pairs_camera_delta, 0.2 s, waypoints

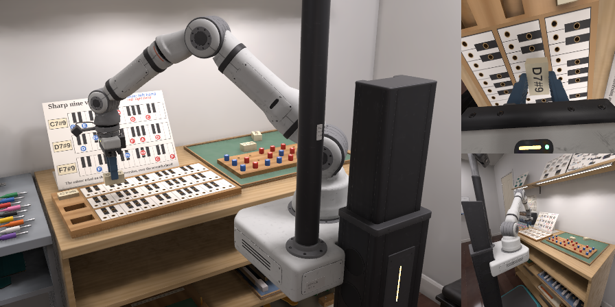R -354 60 1349, 3 95 32, -41 -28 87, 33. Base. Camera 586, -2 -94 -33

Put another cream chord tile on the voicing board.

position x=-41 y=+12 z=-32 rotation rx=+0.0 ry=-3.5 rz=-1.2 grip=-33 | base forward=+0 left=+0 turn_left=+0.0
